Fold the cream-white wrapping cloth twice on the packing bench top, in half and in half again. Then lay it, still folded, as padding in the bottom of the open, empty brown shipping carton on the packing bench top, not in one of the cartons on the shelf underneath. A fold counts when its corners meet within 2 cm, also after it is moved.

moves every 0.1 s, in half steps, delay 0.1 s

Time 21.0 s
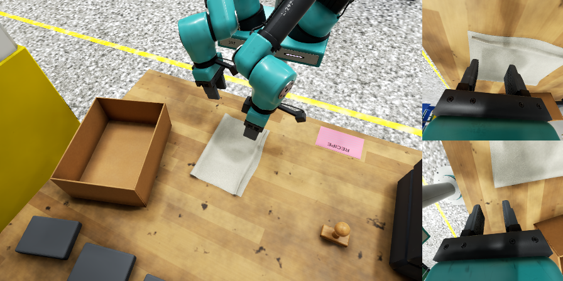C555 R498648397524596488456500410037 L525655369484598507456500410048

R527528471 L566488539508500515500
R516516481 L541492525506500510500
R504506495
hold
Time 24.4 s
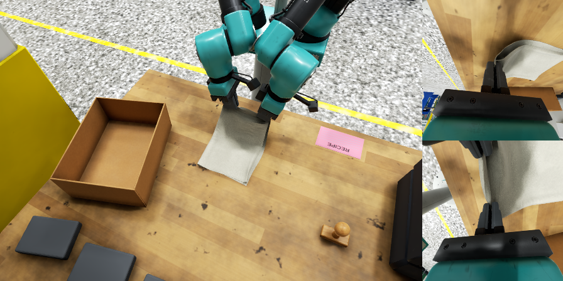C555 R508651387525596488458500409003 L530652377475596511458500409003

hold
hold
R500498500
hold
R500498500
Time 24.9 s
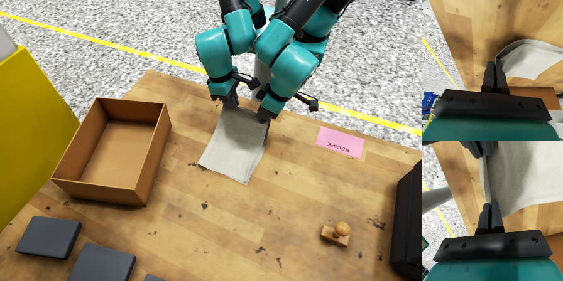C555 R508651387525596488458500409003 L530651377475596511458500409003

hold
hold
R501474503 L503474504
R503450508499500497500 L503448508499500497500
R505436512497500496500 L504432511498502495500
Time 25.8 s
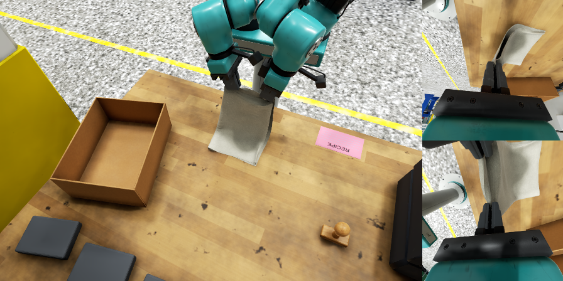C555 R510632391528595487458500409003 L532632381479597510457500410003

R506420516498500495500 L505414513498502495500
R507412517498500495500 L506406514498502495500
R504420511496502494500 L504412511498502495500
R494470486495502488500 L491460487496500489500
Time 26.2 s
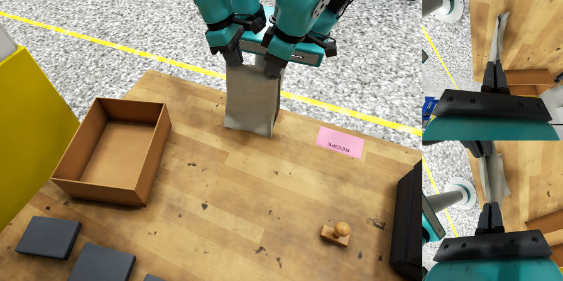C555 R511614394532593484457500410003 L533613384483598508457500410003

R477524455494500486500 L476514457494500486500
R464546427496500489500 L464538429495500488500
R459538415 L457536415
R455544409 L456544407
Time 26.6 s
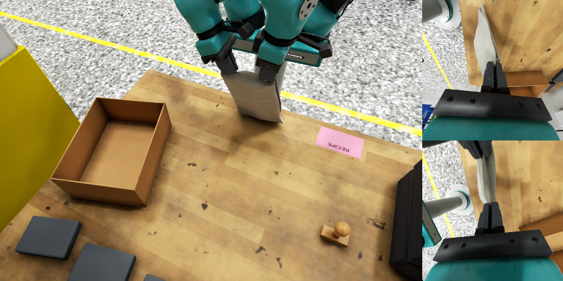C555 R506617383539590481456500410003 L527614373491599505456500410003

R454548411498500499500 L456550412
R459556415 L459556415
R461562421 L459562420
R465570430 L464570429
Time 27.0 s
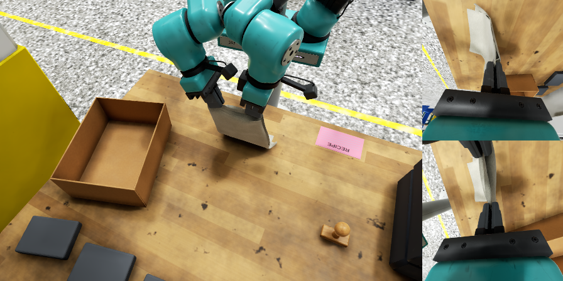C555 R496628364540590481457500410003 L518625354491599505456500410003

R470568443 L473568442
R484542468 L484542468
R495516488 L495516488
hold
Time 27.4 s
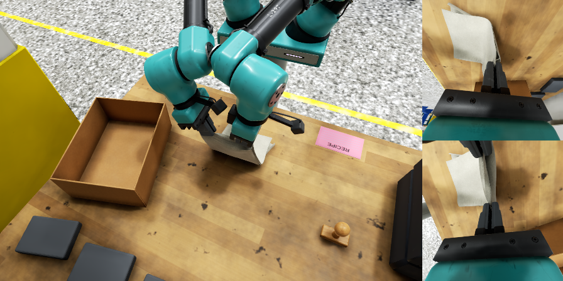C555 R491640354540590481456500410003 L513636344490599505456500410003

hold
hold
hold
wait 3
R496470494497500496500 L496470494502500505500
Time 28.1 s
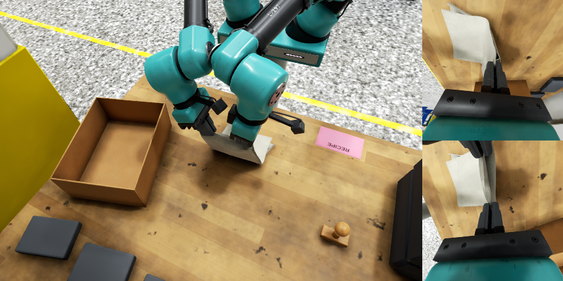C555 R492640354539590481456500410003 L513636344490599505456500410003

R492438485494500495500 L494440486502502514500
R488420479488502501500 L490424480497502516500
R488420474484502510500 L488424474488502516500
R486416473484504514500 L486422473483502516500
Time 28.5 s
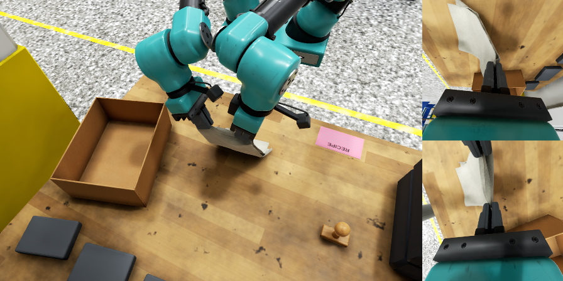C555 R490626351539588475456494410003 L512624340481598503456495410003

R488420474484504514500 L489424472482504514500
R492440480487502509500 L489440481488502507500
R497462492 L496460494
R509504518507498490500 L508500520507498490500
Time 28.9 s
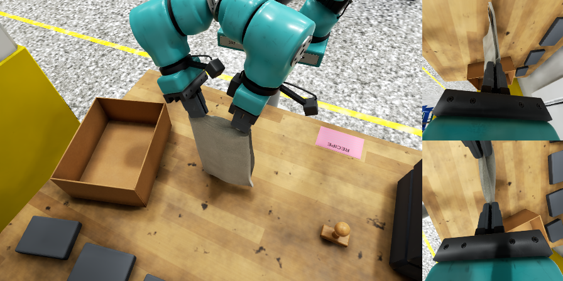C555 R488611346532588465455481413003 L509609336474596493455482412003

R523534545518498482500 L522528546518498482500
R530544566520498483500 L528538565518498482500
R537534576517496488500 L538530572515496487500
R539532579512496497500 L540532577510498489500
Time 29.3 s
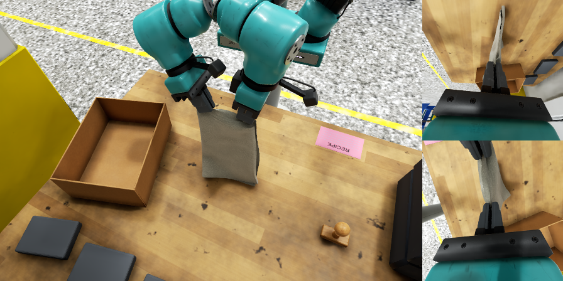C555 R493617356541588475455496411003 L514614346484599503456495411003

R537540578510498503500 L540540577503498490500
R537546578505500504500 L538544577499500493500
R537556578503500504500 L537554578500500496500
R536560571 L536562573
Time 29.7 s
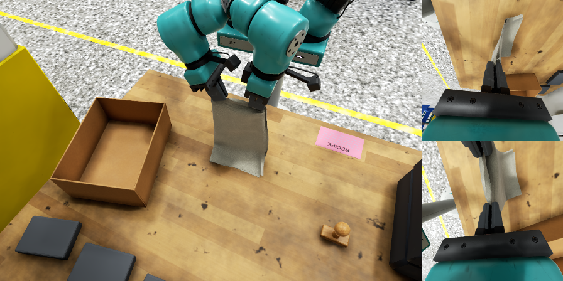C555 R501627373540589480456500410003 L523623363490599505456500410003

R531566564 L531568564
R523558549502500501500 L524558547
R511530523 L511530523
hold
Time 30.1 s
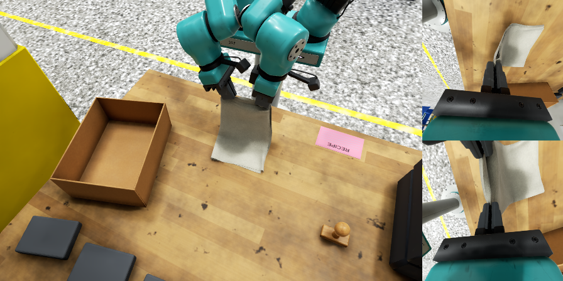C555 R507639386540590481456500410003 L528636375490599505456500410003

R498500499 L500500500
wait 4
R501502498
hold
R500500500
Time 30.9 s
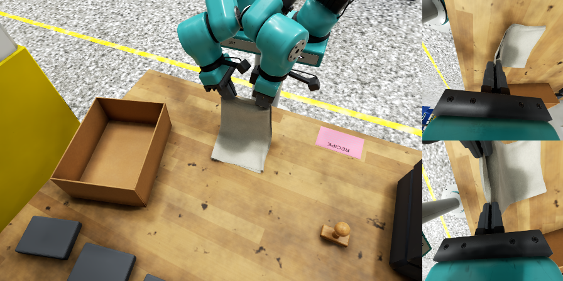C555 R507640385540590481456500410003 L529636375490599505456500410003

hold
hold
R492508471499494497500 L494504477497494496500
R482518442496490494500 L485510453496490494500
R477530429497492492500 L480522432497494492500
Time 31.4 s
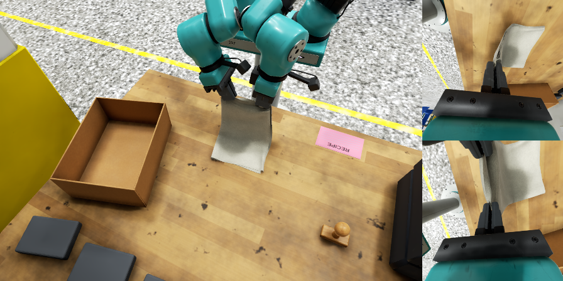C555 R506640383540590481458500409003 L528636373491600504458500409003

R479532425496498494500 L479528425496498494500
R481542426497504496500 L480542423497504496500
R487544436500508500500 L483544429500508500500
R490546444502510505500 L486552438502508505500
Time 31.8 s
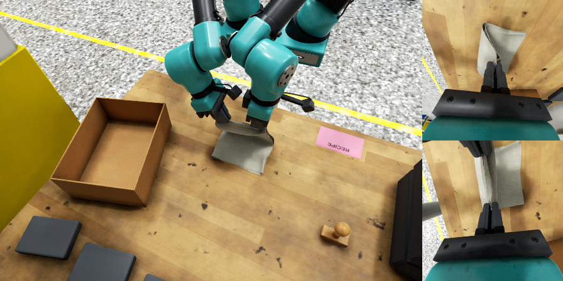C555 R502647367545587481460500408003 L524642358495600502459500409003

R490544453504508511500 L491552446502506510500
R492538463505504513500 L495550460505502513500
R494534471506498514500 L499546470506498514500
R498526477506496514500 L499538479506496514500
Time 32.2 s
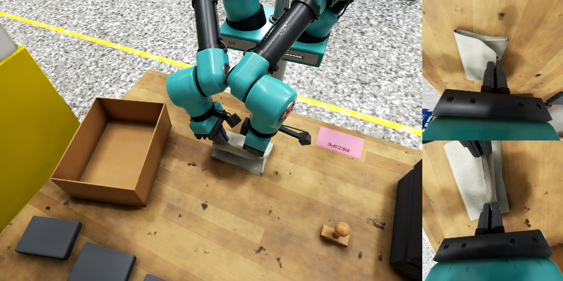C555 R500657357538590481455500410003 L522653346489599505456500410003

R499522484505498512500 L499532484505496512500
R500510491 L500516491
R500504496501500503527 L499506497502500501527
R500500500 L500498500
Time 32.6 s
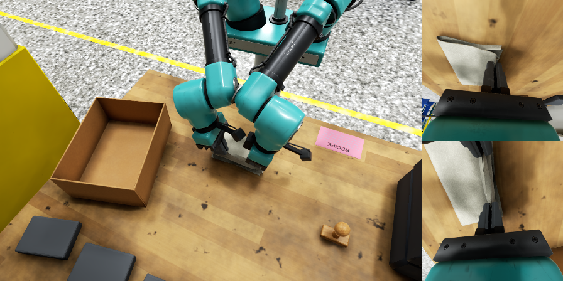C555 R499661353531594485457500410003 L521660343481598509458500409003

hold
hold
hold
hold
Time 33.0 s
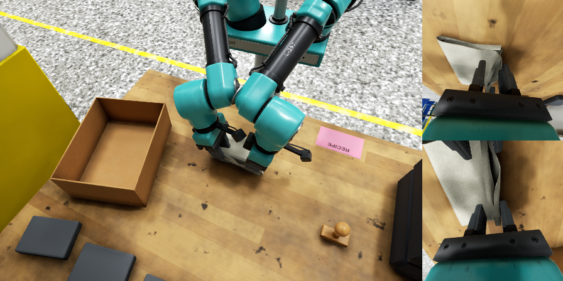C555 R499661353531594485457500410030 L521660343481598509457500409030

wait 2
R502472505504498506503 L511472505502500505505
R505448513506498514512 L524448510503498508514
R516452537510494525500 L550444516501496503500
R521478562514490531509 L567462522499496493512
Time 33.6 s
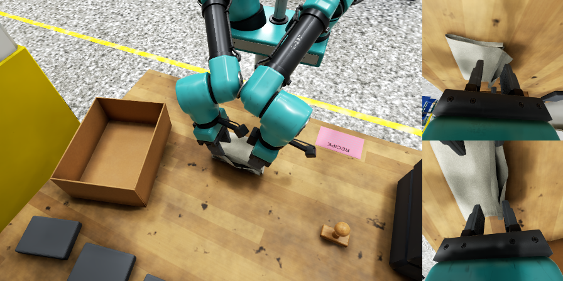C555 R500655354526596488458500409041 L524654344478597510458500409040

R528484574515490534500 L576464526495496488500
R525488572514490531500 L580466528495496487509
R517492546508494520500 L583464527495496487500
R506500516503498508500 L583466527495496487510
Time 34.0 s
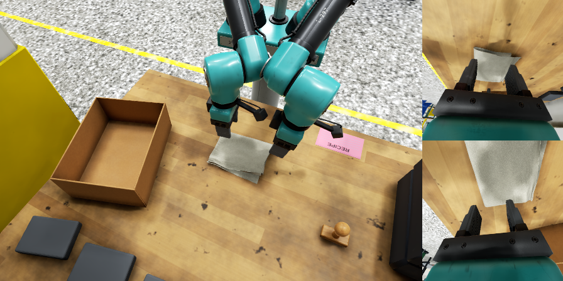C555 R505651369503600498465500406050 L540646349485599507461500408060

L583464530495496487500
L583464530495496488511
L586462529495496487500
L583464527495496487500
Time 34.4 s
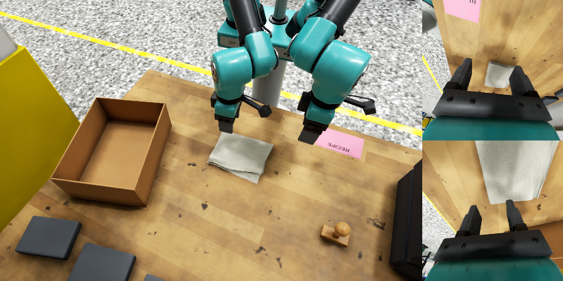C555 R505651371500600500466500406050 L558638356494600502464500407079

L551478518
L519492507
L500500500501500498500
hold
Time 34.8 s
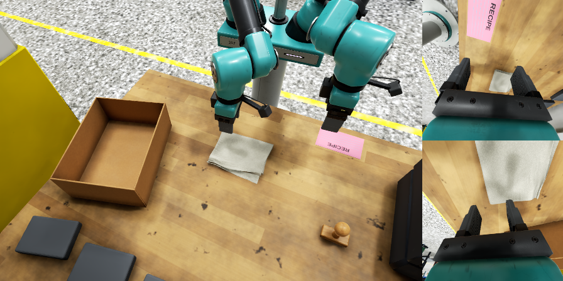C555 R505651371500600500466500406050 L569633360499600500465500406080

R499500497501500498497 L495502497500500500494
R495500487499502493500 L472510484504502506500
R490500475497502488500 L446518469507502512490
R486502469496504485497 L433522460508502515500
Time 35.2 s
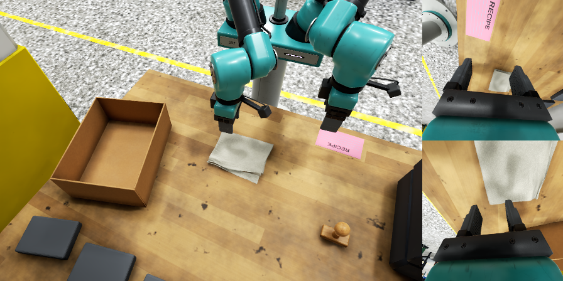C555 R505651370502600499465500406047 L567634358498600501465500406074

R484502468495504482494 L429522459508504515493
R485502466494504479500 L424524456509504518500
R484500463494504479496 L421526457509504518493
R485502462495504482500 L421530457509502518500
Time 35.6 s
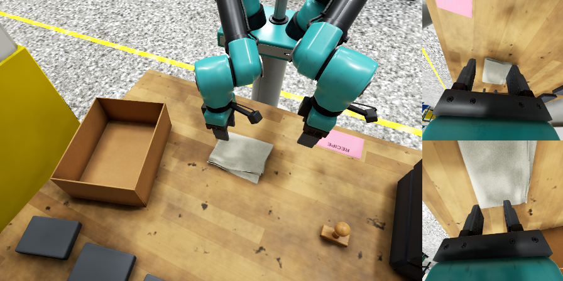C555 R502651362515599496463502407041 L551639349486599508463502407061

R483502458495504482497 L416536457510502516494
R481508457499502488500 L420542463507502508500
R481510457503500495497 L424546469505502503495
R484510459504500497500 L432546476504500500500
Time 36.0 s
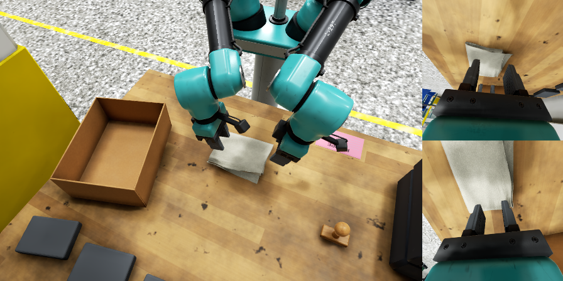C555 R498652354526596493461504408034 L534646340477596515461505408048

R484510465504500497500 L441542480
R490508480 L463524489
L488508497
hold
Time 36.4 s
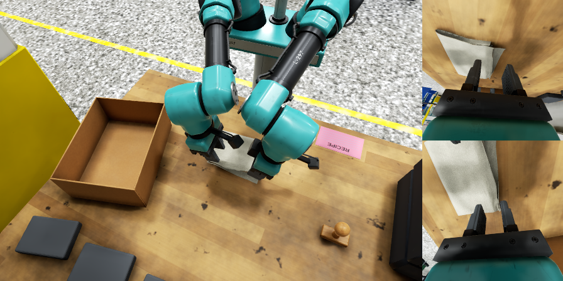C555 R495654347528596496461507408031 L522655336477596517461507408043

hold
R501516498 L493516501
R499530497 L485532499
R499538497 L482538500
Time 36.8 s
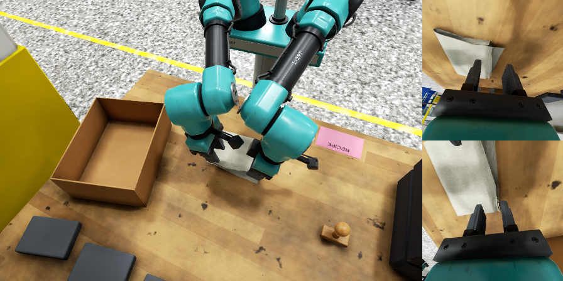C555 R495655347528596495461507408031 L521655336477596517461507408043

R498532499 L486532502
R498530499 L488530501
R498526499 L493528501
R500524500 L498524499
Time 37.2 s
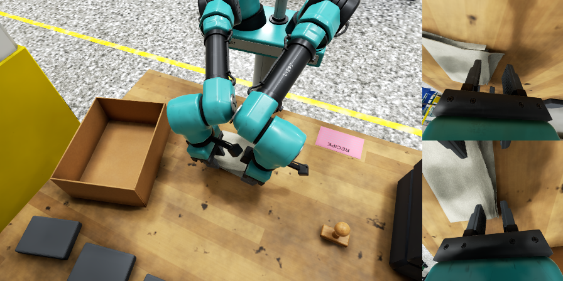C555 R495662346528596495461507408031 L518663336477596517461507408043

R500520500 L500520500
R500512500 L500510500
R500504500500500500493 L500504500500500500490
R501504503 L501504503
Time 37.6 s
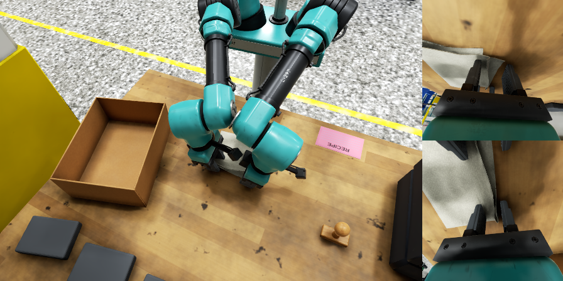C555 R495666346528596495461507408031 L518667336477596517461507408043

R501504503500500500486 L502504505500500500479
L502504505
R502504501 L502504505
hold
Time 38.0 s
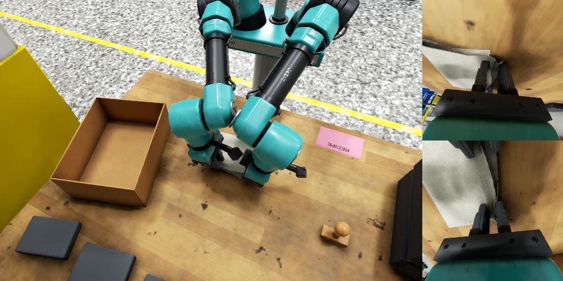C555 R495666347528596496461507408016 L518667337477596517461507408021

hold
R500504500
R500504500500500500492 L499504502500500500490
R500504500500500500492 L499504502500500500490
R500504500500500500494 L499504502500500500490
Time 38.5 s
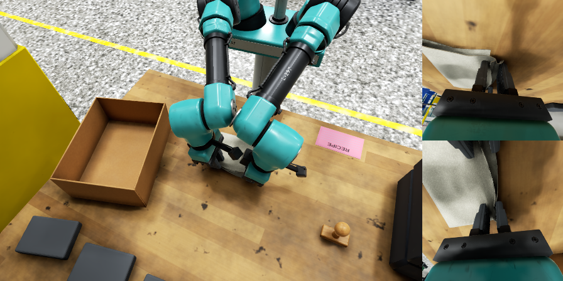C555 R495666347528596496461507408012 L518667337477596517461507408021

L500506500500500500494
L500506500500500500494
hold
hold
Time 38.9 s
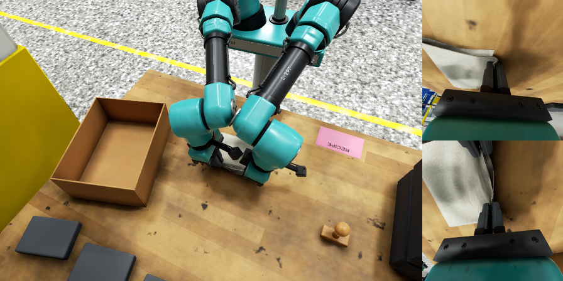C555 R495666347528596496461507408005 L518666337477596517461507408004

R500506500500500500490
hold
hold
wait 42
R504488506497500501500 L504486506497500501500
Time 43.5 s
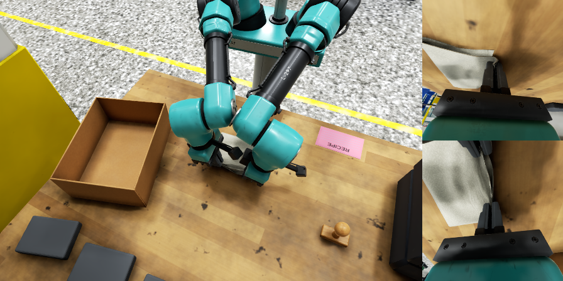C555 R495666347528596495461507408003 L518666337477596517461507408004

R506470514495500502500 L506468514495500502500
R511456523494500504500 L511452523494500504500
R514454531495500502500 L515450529496500503500
R517450537495500502500 L516444535495500502500
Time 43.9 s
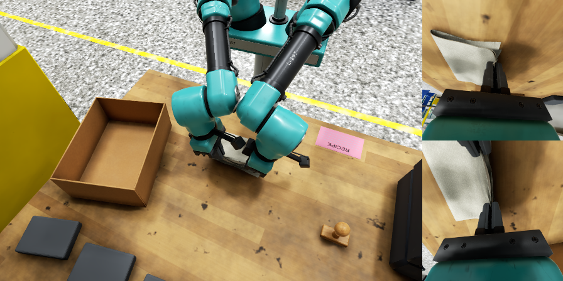C555 R497659350526596492461503408003 L520659341475596513461503408003

R516454537495500502500 L514448536495500502500
R511468523 L510464525
hold
R500500500 L500500500
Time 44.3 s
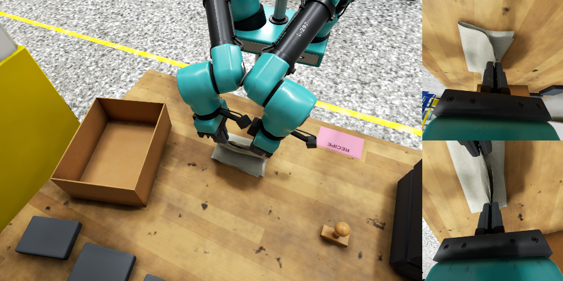C555 R500652356525596489461500408003 L522651347475596511461500408003

hold
hold
hold
R506486519498498495500 L508484520498498495500
R515470538496496489500 L517466542496496489500
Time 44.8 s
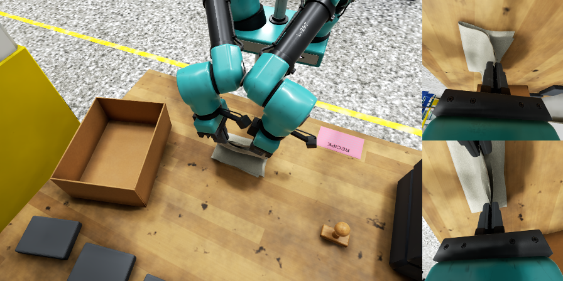C555 R499651356525596489461500408003 L522650347475596511461500408003

R521458553495496487500 L523452558493496488500
R526464561495496487500 L525458563495496487500
R528472569495498491500 L528468571498496490500
R528484574 L528482574
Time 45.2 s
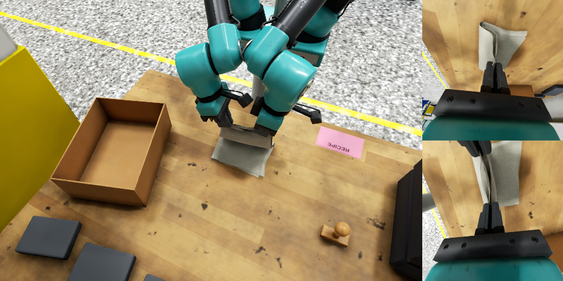C555 R504644367534593487464500407003 L527642358483598507463500407003

R528498571 L528498569500500500500
R523506562502500501500 L523510562
R515506538 L515510538
L505502512502500501500
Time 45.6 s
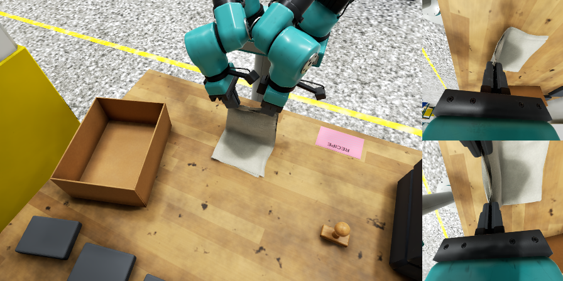C555 R509643382535593486464500407003 L532641373484599506464500407003

hold
hold
hold
R493506479502504505500 L490508475500506504500
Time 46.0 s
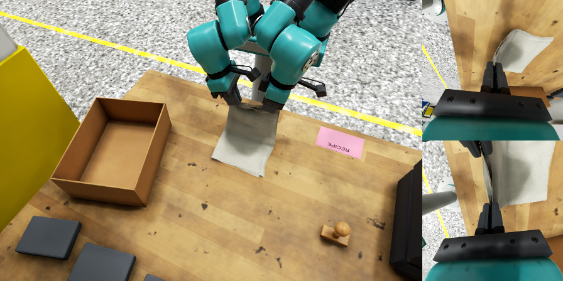C555 R510643384535593487464500407003 L533641375484598507464500407003

R485510457503508508500 L482516451503510508500
R480510441503510504500 L477514433503510504500
R474506434499510497500 L473502427499508497500
R473520431495506493500 L472512426495506491500
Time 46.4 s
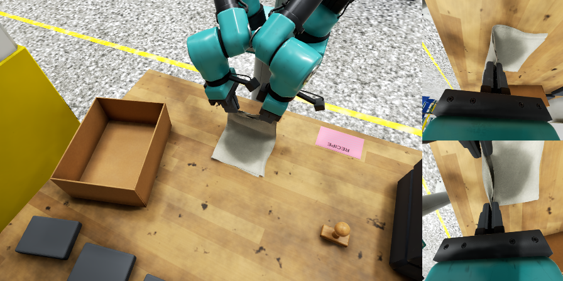C555 R507645376532594486459500409003 L530643366481598509459500409003

R477536433494506490500 L472526429494506490500
R478546440496508494500 L476540435496506494500
R483546449500508500500 L481546444500506500500
R485542457502504505500 L484550455502504505500
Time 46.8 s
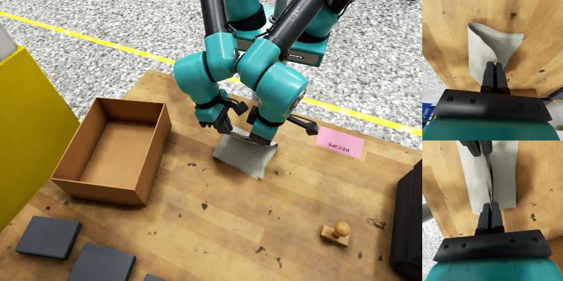C555 R502651362536592482455501411003 L524648351487599507455501411003

R488538465505500509500 L489546463502502510500
R491530473504500511500 L492538471502500510500
R494526479503500508500 L494532479503498508500
R497514488 L496518489
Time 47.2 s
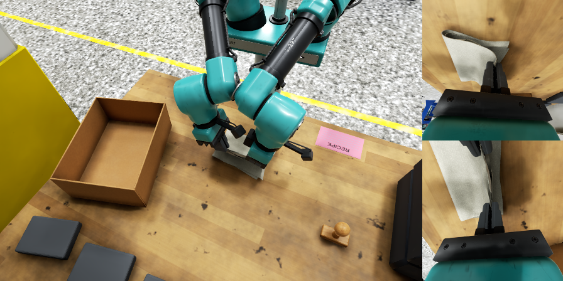C555 R500659354531594484453500411003 L521658342482598510453500412003

R500504496501500503525 L499504497502500501525
R500498500
R500500500500500500500 L500502500500500500500
hold
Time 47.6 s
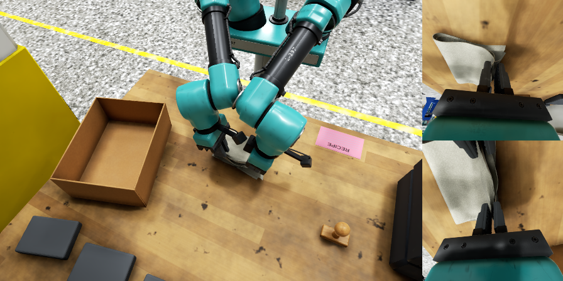C555 R499661352528595485453500411013 L521660341480597511453500411016

L500500500
hold
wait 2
R504472506504500506503 L510474503502500505504
R508448515508498515513 L522450506503500508513
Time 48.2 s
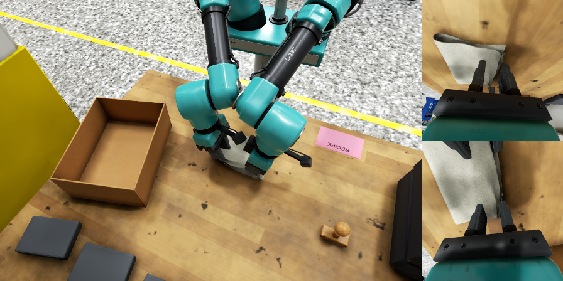C555 R499661352529595485453500411028 L521661341480597511454500411028

R518452540511494523500 L546448511502498501500
R525478563515492529513 L564468515497496492509
R531484573514490531500 L575472519495496488500
R532490571515490529500 L579474521495496487510
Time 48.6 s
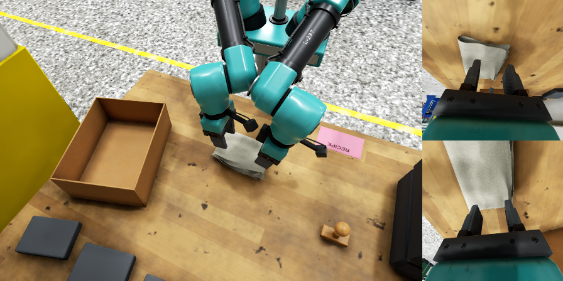C555 R502653360514599493457500410049 L530651343479597511455500411050

R518494545509494518500 L579472521494496486500
L581472522493496488511
L579472521493496488500
L583470521494496486512
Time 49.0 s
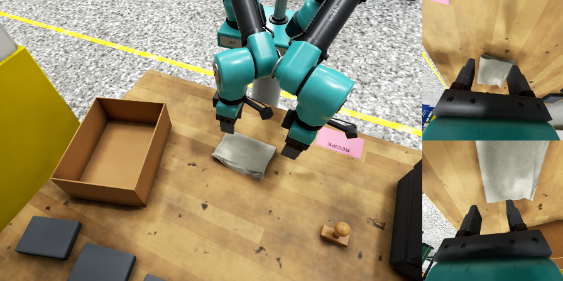C555 R507651370500600500461500408050 L547645348488599505457500410068

R500500500 L587470522494496484500
L582472520495496487500
L549482513497496492500
L516494503
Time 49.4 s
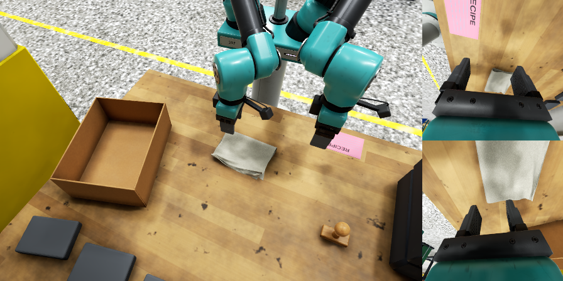C555 R507651370500600500461500408050 L565639353498600501460500408080

hold
L500500500
R499500497500500500492 L496502500500496500492
R491502487498502495500 L475512492500474500500
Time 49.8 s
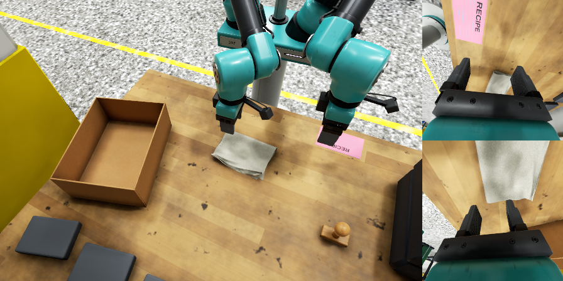C555 R507651370500600500461500408049 L567638353500600500461500408080

R484506474495504488488 L451524483502450501487
R480508468493506488500 L439530479504438502500
R480508468493506488491 L439528479505436503492
R478506467494506486500 L439528479505436503500
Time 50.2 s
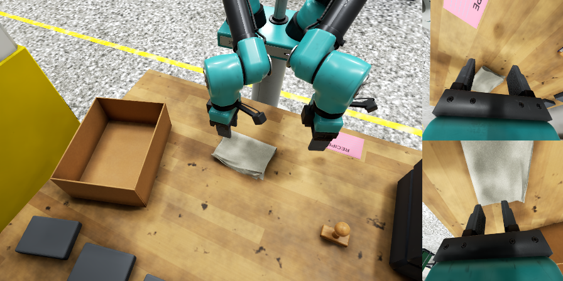C555 R503652365507600496458500409030 L557643350499600502498502400059

R481506466494506486491 L441528480504436502492
R481506466493506488500 L439530479504436500500
R480506468493504488493 L439528479504436500492
R480508468493504488500 L439528479504436502500
